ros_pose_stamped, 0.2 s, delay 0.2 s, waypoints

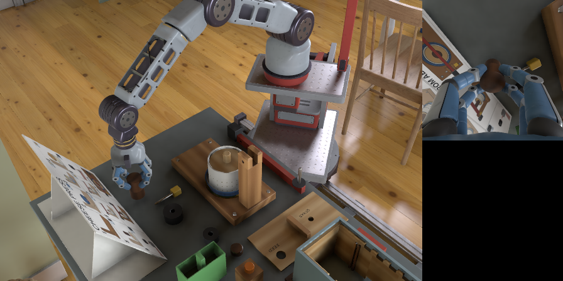R 913 -319 85, 0 0 -100, -42 91 0, 19, tips 20 -17 145, 18 19 145, -18 18 145, -18 -19 145. Base. Camera 1705 223 1087, -69 -26 -68, -30 95 -5
pose: {position: {x: 0.9126, y: -0.3195, z: 0.0850}, orientation: {x: -0.215, y: 0.977, z: -0.001, w: 0.002}}
gripper: {position: 0.0194}
thumb: {thumb_x: 0.0202, thumb_y: -0.0169, thumb_z: 0.1446}
index: {index_x: 0.0184, index_y: 0.0185, index_z: 0.1453}
middle: {middle_x: -0.0184, middle_y: 0.0184, middle_z: 0.1453}
ring: {ring_x: -0.0184, ring_y: -0.0186, ring_z: 0.1454}
base: {forward: 0.0000, left: 0.0000, turn_left: 0.000}

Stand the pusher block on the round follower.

pose: {position: {x: 0.8819, y: -0.2558, z: 0.1350}, orientation: {x: -0.215, y: 0.977, z: 0.000, w: 0.000}}
gripper: {position: 0.0050}
thumb: {thumb_x: 0.0181, thumb_y: 0.0100, thumb_z: 0.1306}
index: {index_x: 0.0184, index_y: -0.0225, index_z: 0.1203}
middle: {middle_x: -0.0184, middle_y: -0.0223, middle_z: 0.1199}
ring: {ring_x: -0.0184, ring_y: 0.0227, ring_z: 0.1200}
base: {forward: -0.0003, left: -0.0005, turn_left: 0.001}
